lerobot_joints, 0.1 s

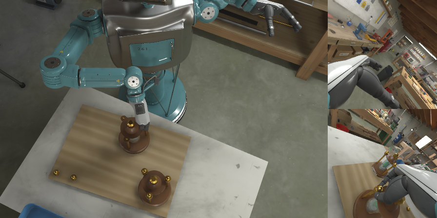R joints 118 32 -97 117 68 -82 87, 505 -85 168, 0 0 -100, 100 1 0, 9, tips 15 30 124, 15 64 125, 6 43 65. L joints 38 133 19 134 -102 93 3, 382 423 500, 96 22 -15, 25 -94 23, 96, tips 15 12 123, 21 -106 124, 4 -106 125. Torso joints 250. Camera 1025 -99 1437, -41 7 -91, 16 99 0
{"right_j1.pos": 118.2, "right_j2.pos": 31.6, "right_j3.pos": -97.5, "right_j4.pos": 116.6, "right_j5.pos": 67.9, "right_j6.pos": -81.7, "right_j7.pos": 87.4, "right_grip.pos": 9, "right_thumb_x.pos": 14.8, "right_thumb_y.pos": 29.5, "right_thumb_z.pos": 123.8, "right_index_x.pos": 15.3, "right_index_y.pos": 63.5, "right_index_z.pos": 125.1, "right_middle_x.pos": 6.5, "right_middle_y.pos": 43.4, "right_middle_z.pos": 65.1, "left_j1.pos": 38.5, "left_j2.pos": 132.8, "left_j3.pos": 19.3, "left_j4.pos": 134.4, "left_j5.pos": -102.2, "left_j6.pos": 93.3, "left_j7.pos": 3.0, "left_grip.pos": 100, "left_thumb_x.pos": 15.1, "left_thumb_y.pos": 11.9, "left_thumb_z.pos": 123.1, "left_index_x.pos": 21.2, "left_index_y.pos": -105.6, "left_index_z.pos": 124.3, "left_middle_x.pos": 4.1, "left_middle_y.pos": -106.2, "left_middle_z.pos": 125.3, "t1.pos": 250.4}

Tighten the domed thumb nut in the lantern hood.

{"right_j1.pos": 121.3, "right_j2.pos": 21.0, "right_j3.pos": -100.8, "right_j4.pos": 109.3, "right_j5.pos": 74.2, "right_j6.pos": -96.2, "right_j7.pos": 113.8, "right_grip.pos": 0, "right_thumb_x.pos": 16.7, "right_thumb_y.pos": 41.3, "right_thumb_z.pos": 120.7, "right_index_x.pos": 16.8, "right_index_y.pos": 52.3, "right_index_z.pos": 121.9, "right_middle_x.pos": 6.4, "right_middle_y.pos": 43.4, "right_middle_z.pos": 63.5, "left_j1.pos": 38.4, "left_j2.pos": 132.8, "left_j3.pos": 19.4, "left_j4.pos": 134.2, "left_j5.pos": -102.1, "left_j6.pos": 93.2, "left_j7.pos": 2.9, "left_grip.pos": 100, "left_thumb_x.pos": 15.1, "left_thumb_y.pos": 11.9, "left_thumb_z.pos": 123.1, "left_index_x.pos": 21.2, "left_index_y.pos": -105.6, "left_index_z.pos": 124.3, "left_middle_x.pos": 4.1, "left_middle_y.pos": -106.1, "left_middle_z.pos": 125.3, "t1.pos": 249.8}
